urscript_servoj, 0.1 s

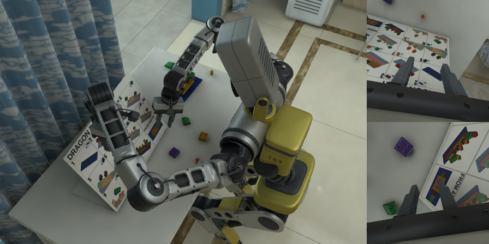R joints 103 16 -99 106 -85 65 -44, 381 56 91, 9 28 -96, 71 65 25, 38. L joints 139 56 -110 92 117 -111 43, 400 320 301, -1 0 -100, -13 99 0, 53. Torso joints 235. Base. Camera -128 811 1274, 30 -54 -79, -88 -48 0
servoj([1.7919, 0.2830, -1.7265, 1.8559, -1.4810, 1.1423, -0.7633]) # right
rq_move(168) # right
servoj([2.4220, 0.9849, -1.9190, 1.5995, 2.0457, -1.9355, 0.7500]) # left
rq_move(132) # left
set_torso([0.235])
set_base([0.000, 0.000, 0.0000])

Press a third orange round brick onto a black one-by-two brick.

servoj([1.7540, 0.1420, -1.7145, 1.7658, -1.4777, 1.0621, -0.5295]) # right
servoj([2.4213, 0.9857, -1.9193, 1.6001, 2.0457, -1.9343, 0.7500]) # left
set_base([0.000, 0.000, 0.0001])
